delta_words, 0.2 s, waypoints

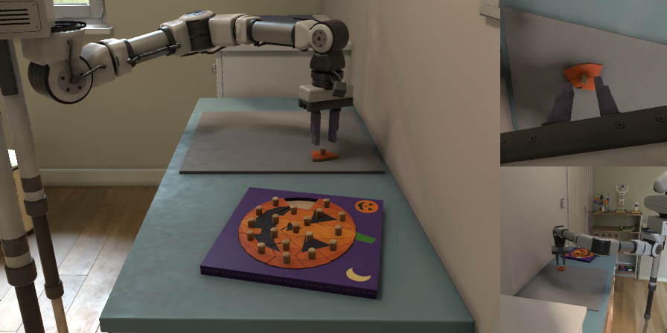R 161 392 1110, 0 100 0, -92 0 -39, 32. Base. Camera 1229, 0 38 92, 100 1 0

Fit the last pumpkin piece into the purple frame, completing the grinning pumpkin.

R left 1 down 3 tipaway 0 B500500500
